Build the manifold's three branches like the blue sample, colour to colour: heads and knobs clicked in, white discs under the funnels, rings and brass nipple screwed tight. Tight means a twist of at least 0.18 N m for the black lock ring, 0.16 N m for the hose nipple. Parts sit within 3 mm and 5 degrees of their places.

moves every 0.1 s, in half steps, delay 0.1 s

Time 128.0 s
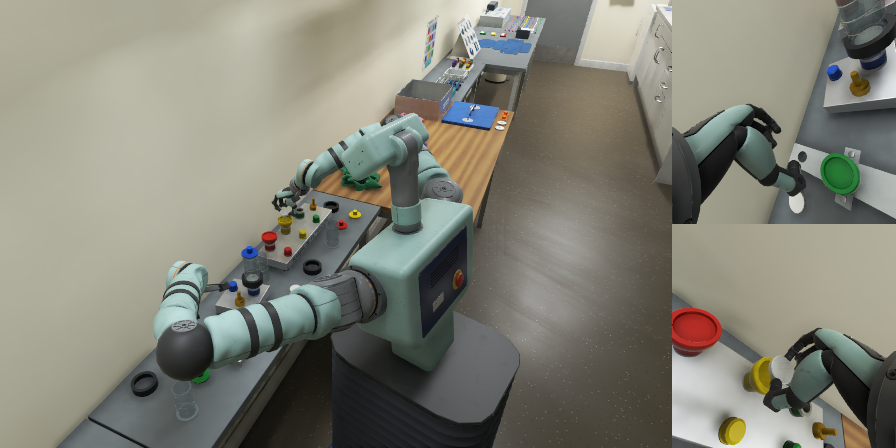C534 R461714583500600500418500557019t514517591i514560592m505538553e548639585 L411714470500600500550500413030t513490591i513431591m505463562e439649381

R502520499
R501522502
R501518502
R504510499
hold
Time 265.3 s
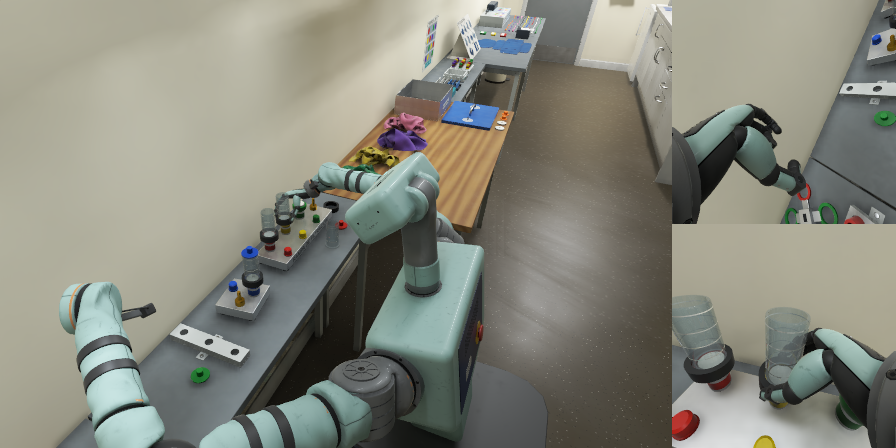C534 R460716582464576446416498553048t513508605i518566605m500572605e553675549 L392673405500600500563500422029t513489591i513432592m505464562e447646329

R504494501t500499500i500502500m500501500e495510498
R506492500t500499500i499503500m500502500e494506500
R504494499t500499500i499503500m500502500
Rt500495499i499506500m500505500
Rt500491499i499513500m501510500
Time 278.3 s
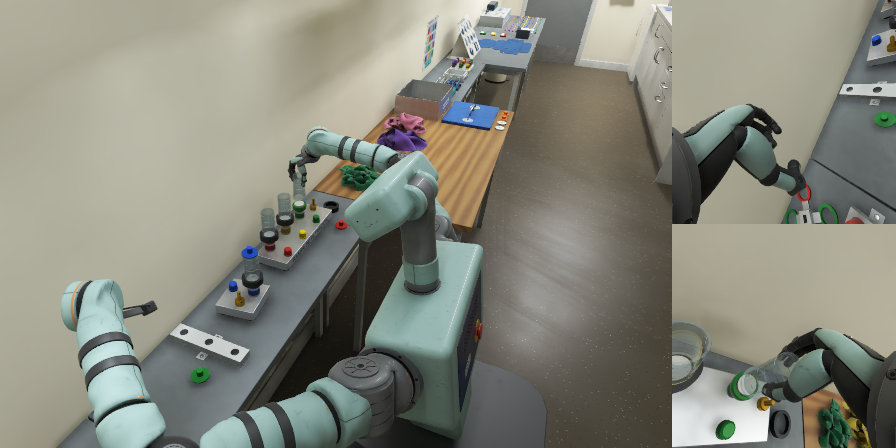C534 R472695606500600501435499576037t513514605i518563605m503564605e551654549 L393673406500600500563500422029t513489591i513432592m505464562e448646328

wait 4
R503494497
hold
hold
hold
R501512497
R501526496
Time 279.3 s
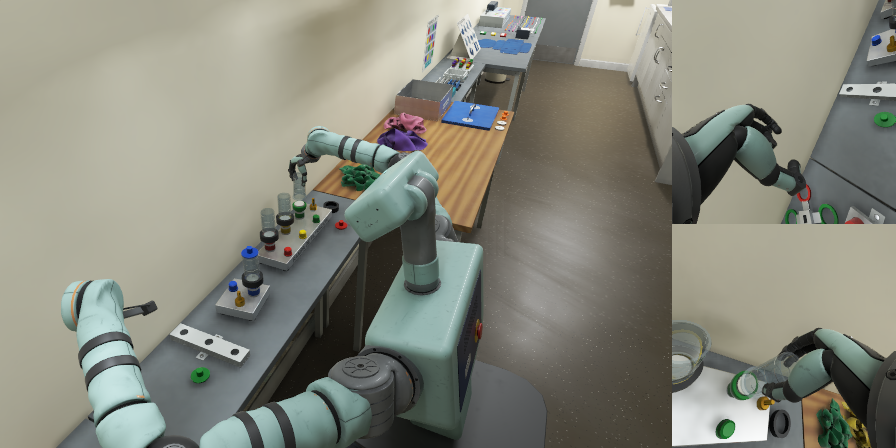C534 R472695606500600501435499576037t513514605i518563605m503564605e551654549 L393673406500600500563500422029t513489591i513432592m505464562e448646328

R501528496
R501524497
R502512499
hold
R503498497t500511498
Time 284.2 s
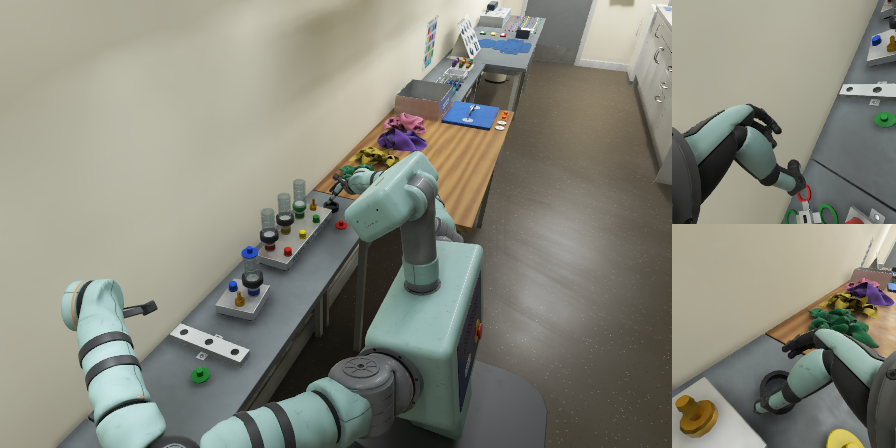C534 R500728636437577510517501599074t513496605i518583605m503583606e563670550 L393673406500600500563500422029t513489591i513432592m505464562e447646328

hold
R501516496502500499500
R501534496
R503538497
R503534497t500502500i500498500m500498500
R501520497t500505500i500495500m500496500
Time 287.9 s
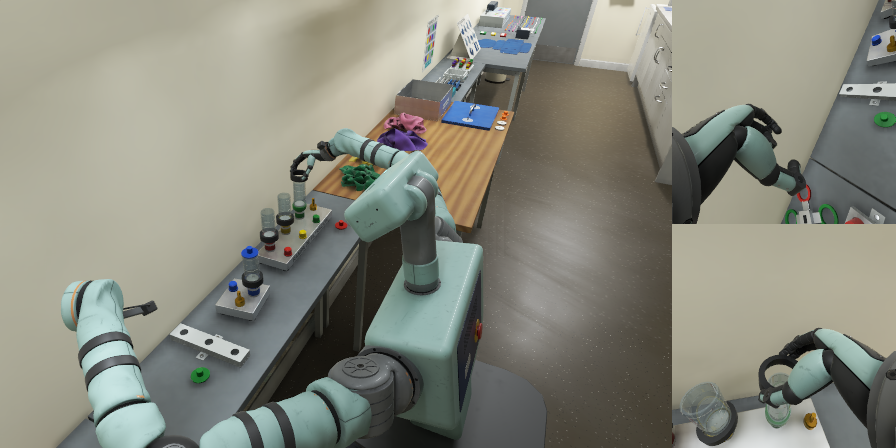C534 R472689606446577466446499584052t513506605i518570605m503572605e562660550 L393673406500600500563500422029t513489591i513432592m505464562e447646328

hold
R501496497
hold
hold
hold
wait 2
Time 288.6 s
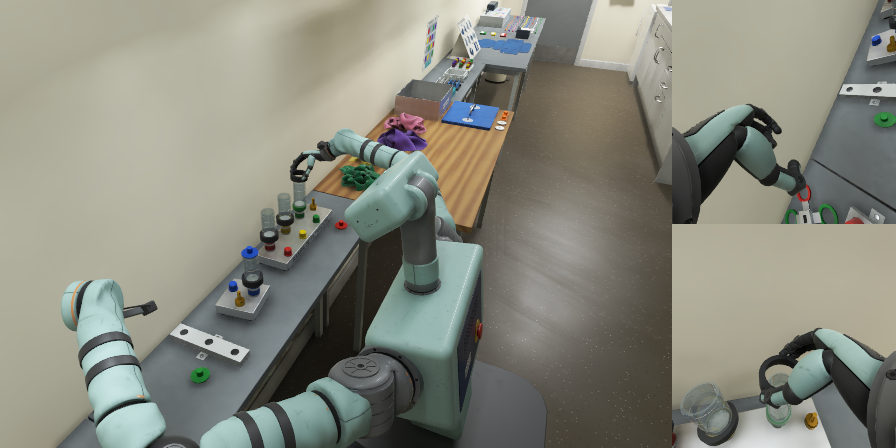C534 R472689606445576465446500584052t512507605i518570605m503573605e562660550 L393673406500600500563500422029t513489591i513432592m505464562e448646328

R501506497
R499514496
R499518496
R501518497
R501518497t501514499
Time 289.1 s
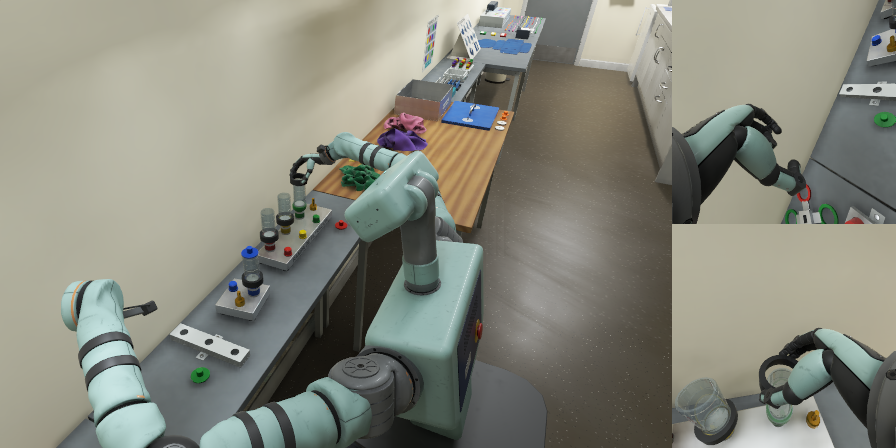C534 R471692606445576465446500584052t512507605i518570605m503573605e561661550 L393673406500600500563500422029t513489591i513432592m505464562e447646328

R501518497
R503518497
R503516497
R501508497
hold
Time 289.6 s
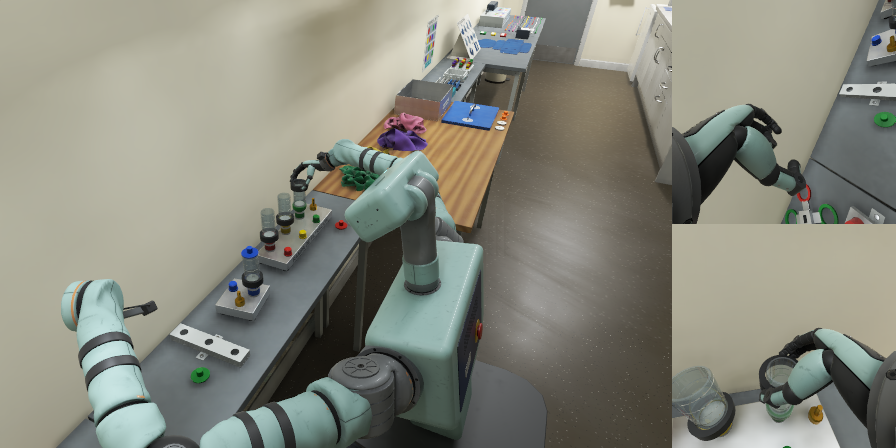C534 R471698606445576465446500584052t512507605i518570605m503572605e562664550 L393673406500600500563500422029t513489591i513432592m505464562e447646328

R501496497
hold
R501500497
R501516497
R501536497
R501548497
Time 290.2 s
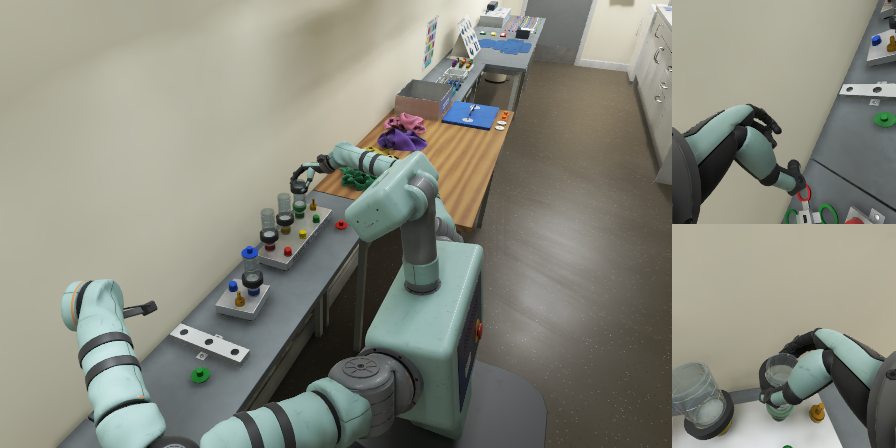C534 R471701606445576465446500584052t512507605i518570605m503572605e561665550 L393673406500600500563500422029t513489591i513432592m505464562e448646328

R504548499
R503540497
R501530497
R501524497
R501516497502504499500
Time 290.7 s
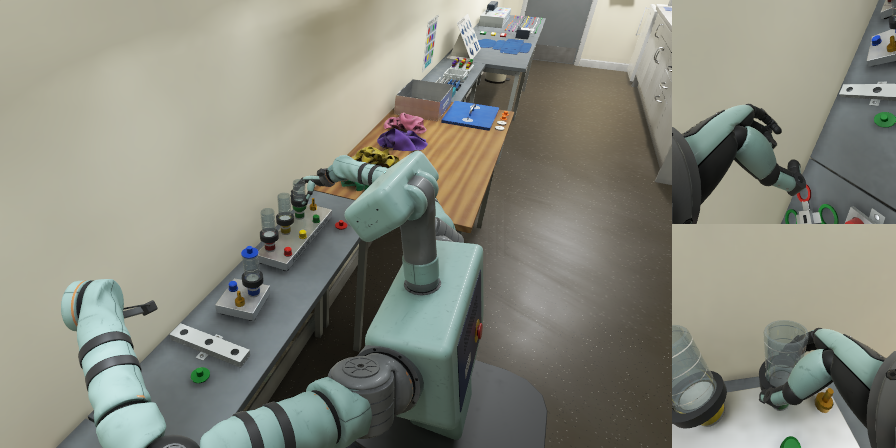C534 R471713606445576465446500584052t512507605i518570605m503573605e560672550 L393673406500600500563500422029t513489591i513432592m505464562e448646328

R501508497502516499500
R502500495500530500500
R504498494500536500500
R502498495500536500500e501450502
R502498495500536500500
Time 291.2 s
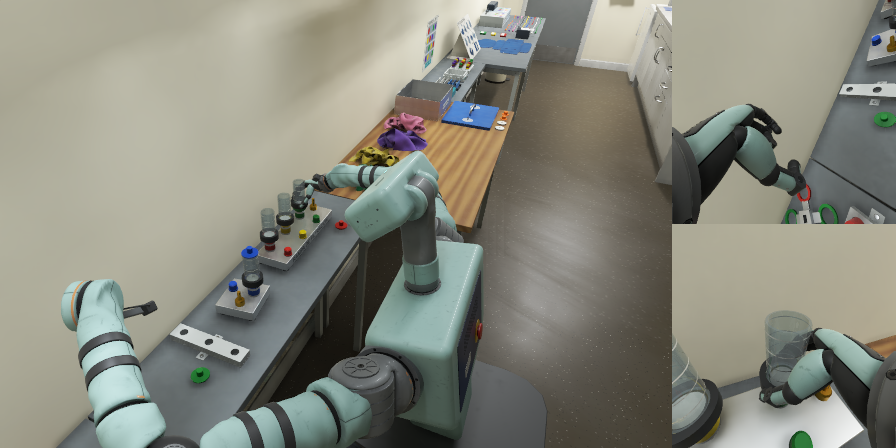C534 R471715606439576478466500594052t513507605i518571605m503573605e564667550 L393673406500600500563500422029t513489591i513432592m505464562e448646328

R504500494499536498500
R504498494499538498500
R502498495500536500500t501509500i499493500m500494500
R503496497501522502500t500503500i499497500m500498500
R503494497t500499500i499500500m499500500
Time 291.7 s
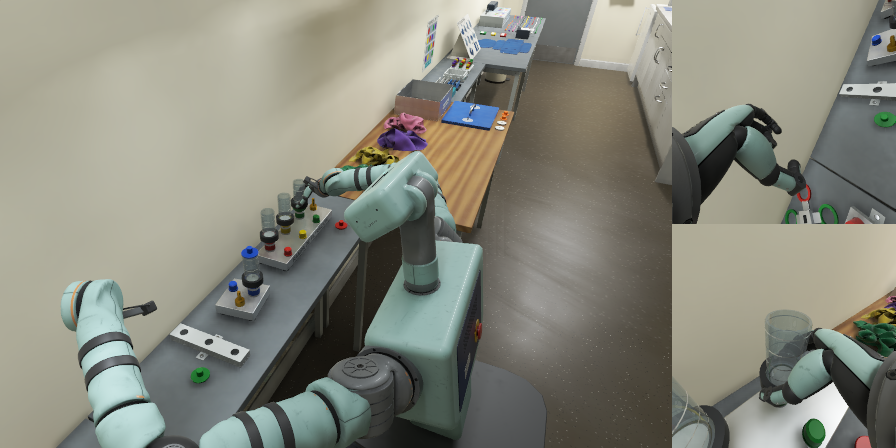C534 R471715606435576498497500600052t513508605i518572606m504574605e564661550 L393673406500600500563500422029t513489591i513432592m505464562e447646328

Rt499498500i500501500m500501500
Rt500498500i500501500m500501500
Rt500497500i500502500m500502500
Rt500494500i500505500m500505500
Rt500493500i500508500m500507500
Ri500505500m500504500
Rm500501500
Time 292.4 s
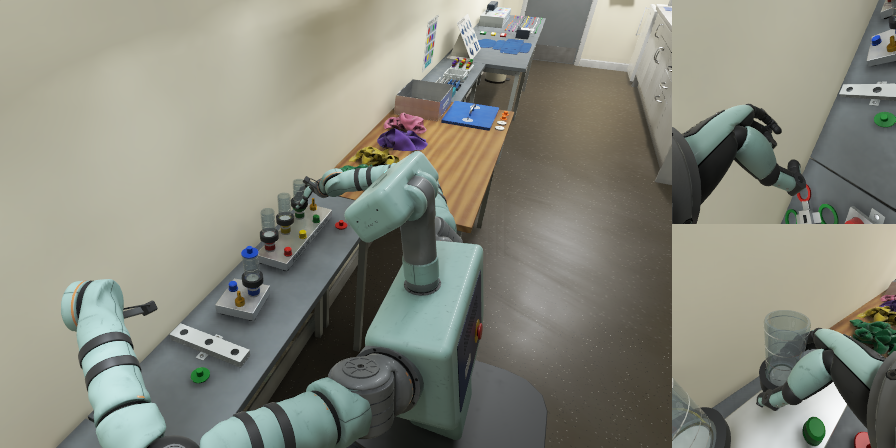C534 R471715606435576499499500600065t513501605i518578606m503580606e564661550 L393673406500600500563500422029t513489591i513432592m505464562e447646328

Ri499500500
R502496499
R502498499
hold
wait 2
R505498484
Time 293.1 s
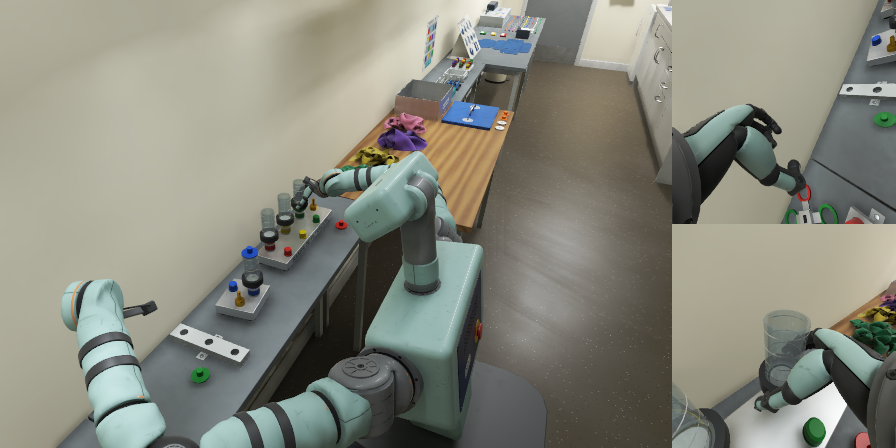C534 R471715606435576499499500600070t513498605i517581606m503581606e564661550 L393673406500600500563500422029t513489591i513432592m505464562e447646328

R509500471499502498500
R526498476
R538498482m500497500
R540498476t499500500i500494501m500495500
R533496472i500492501m500496500
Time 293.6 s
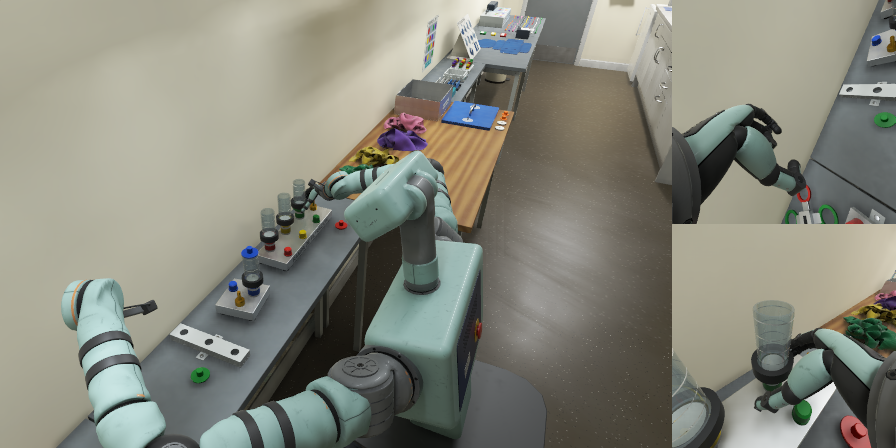C534 R477716602436577500500500600073t513498605i518586604m504582605e569658550 L393673406500600500563500422029t513489591i513432592m505464562e447646328

R518496504i500490501m500499500
R503496546i501491501e477508506
R492498568e458518508
R486498564i500501500e454522507
R482496527i500503500
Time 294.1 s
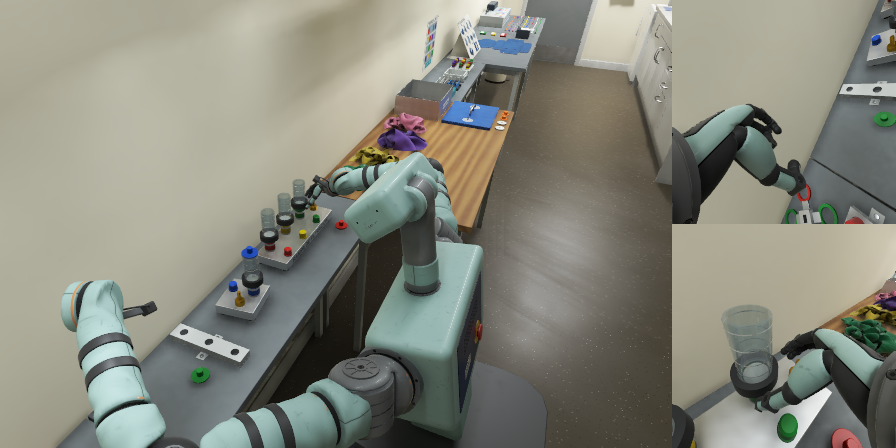C534 R479716611436577499499500600068t512498605i518577605m504580605e568658550 L393673406500600500563500422029t513489591i513432592m505464562e447646328

R478494491
R466498482t504506501i500502500
R461498484t505507502
R477498465t506508502
R501498447t506509502
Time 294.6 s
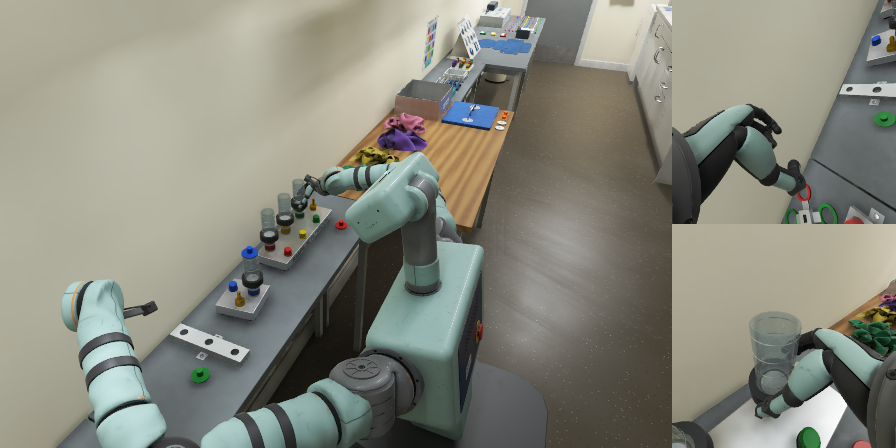C534 R472716609436577499499500600072t511495604i518580605m504580605e562661550 L393673406500600500563500422029t513489591i513432592m505464562e447646328

R526496459t502503500
R543496477t499499500
R541496473
R533496472t498498500i499494502
R516496505i500492502
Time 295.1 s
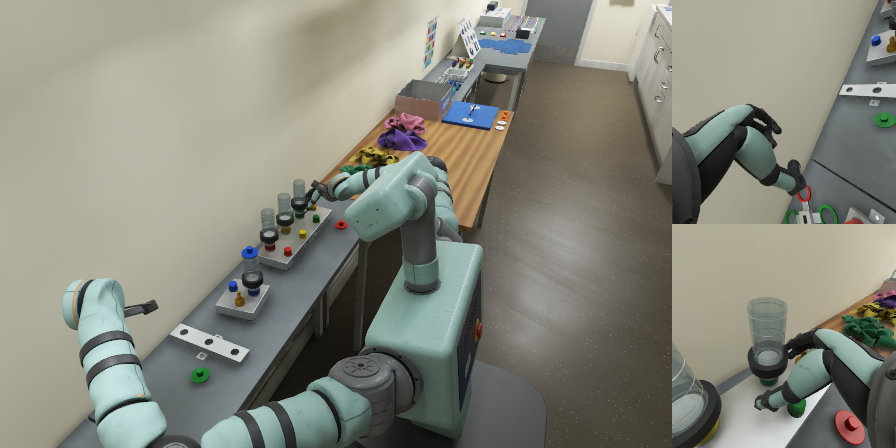C534 R479716601436577500500500600072t513499605i517586604m504581605e571656549 L393673406500600500563500422029t513489591i513432592m505464562e448646328

R503496546i500491502
R494498568i500496501
R487500566i500501500
R483496529
R475494490t501502500i500502499
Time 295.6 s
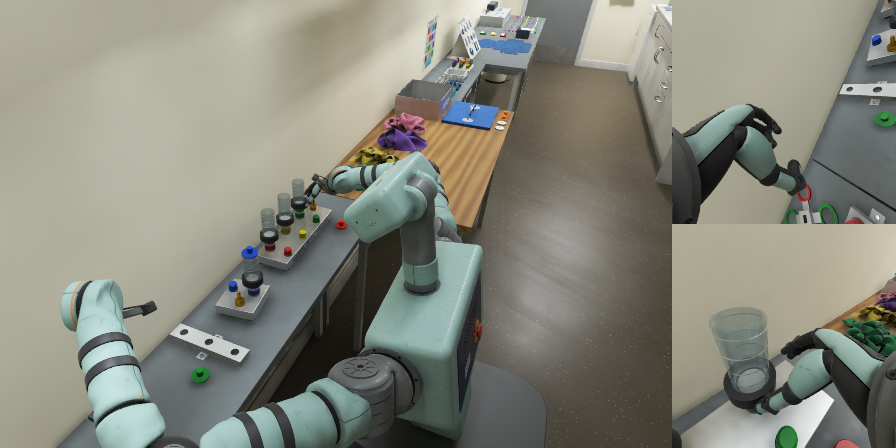C534 R478716613436577499499501600074t510493604i517579606m504581605e566659550 L393673406500600500563500422029t513489591i513432592m505464562e447646328

R466496482t504506501
R461498484t505507501
R476498466
R501498447t505508502
R527496457t501502501
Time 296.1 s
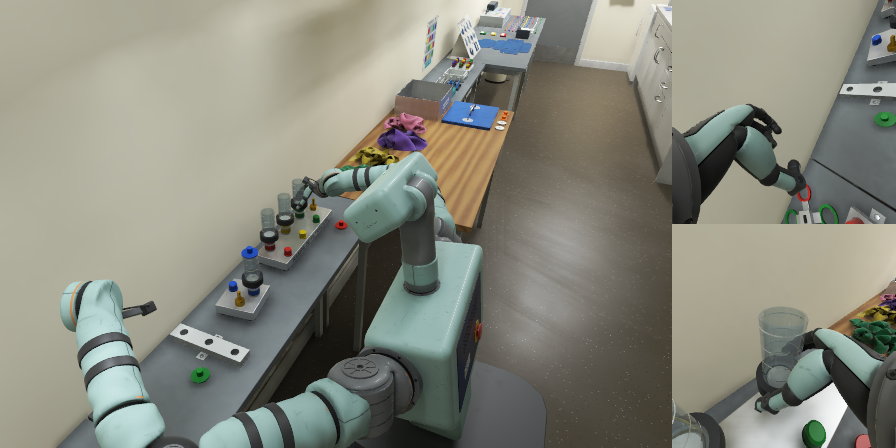C534 R471716606436577499499500600069t513499604i517580605m504580605e563661550 L392673406500600500563500422029t513489591i513432592m505464562e447646328

R543494477t499499500
R542496475
R533496472i500494501
R516496505i501492502e503494501
R504496541t500499500i501492502e480506505
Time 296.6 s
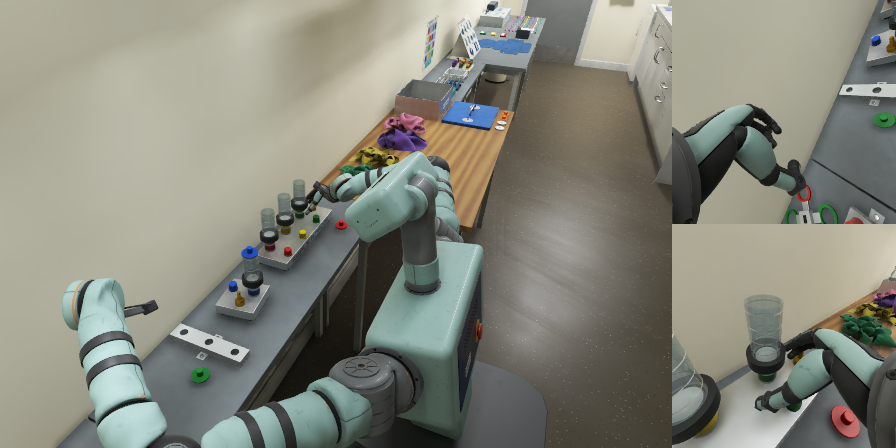C534 R481716600436577500500500600071t513499605i517584604m504581605e572656549 L393673406500600500563500422029t513489591i513432592m505464562e447646328

R500496536i501496501e479508505
R500498513i500501500
R503494501503500501500
hold
hold
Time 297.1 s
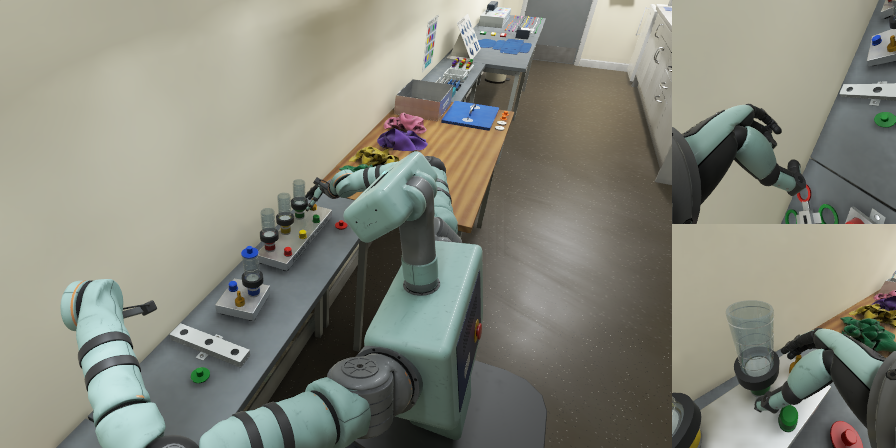C534 R480716606436577500499499600069t513498605i518579606m504581605e570656549 L393673406500600500563500422029t513489591i513432592m505464562e447646328

R495498529i500501500
R487500553
R478498529
R474496492
R466496482t503506502
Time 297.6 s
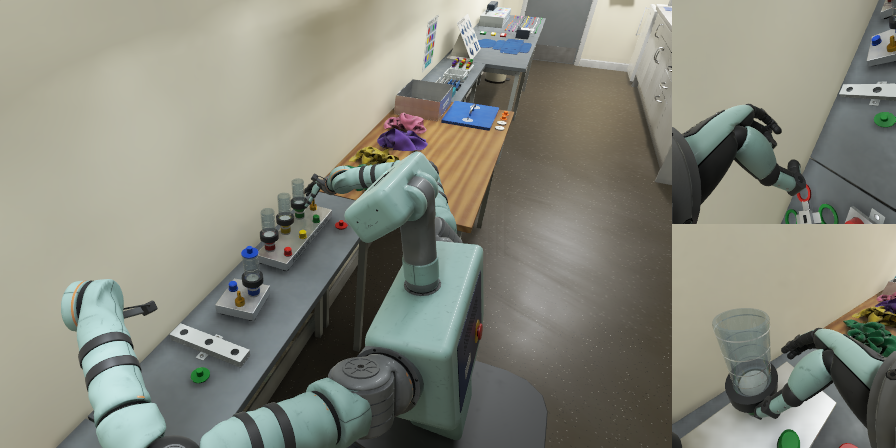C534 R477716612436577500499500600076t510492603i518581606m504580605e565659550 L393673406500600500563500422029t513489591i513432592m505464562e447646328

R463498485t504508502
R478498467t504509502
R501496447t504509501
R525496455t501503500
R542496475t499499500
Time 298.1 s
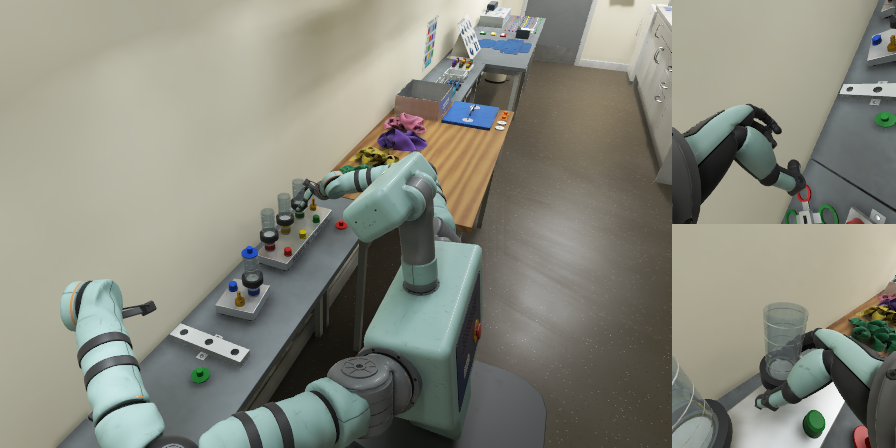C534 R473716604436577500500499600069t514501605i518583605m504583605e564660550 L392673406500600500563500422029t513489591i513432592m505464562e447646328

R542496475t499497499
R533496472i499493501
R516496505i500492501
R502498548i500491501
R492498568i501496500
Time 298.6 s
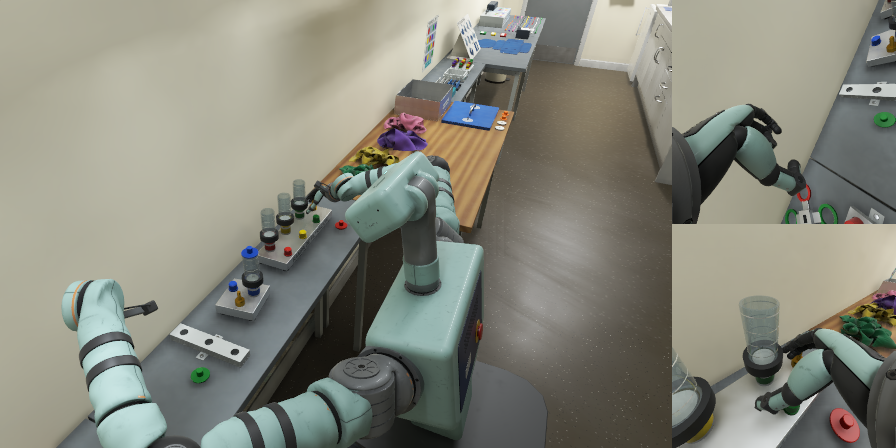C534 R480716603436576500499499600069t513498604i517580605m504581605e572656549 L393673406500600500563500422029t513489591i513432592m505464562e447646328

R488498563i500501500
R482496527i500503500e463510504
R476494491t500501501
R464498483t503503501
R459500487t504504501
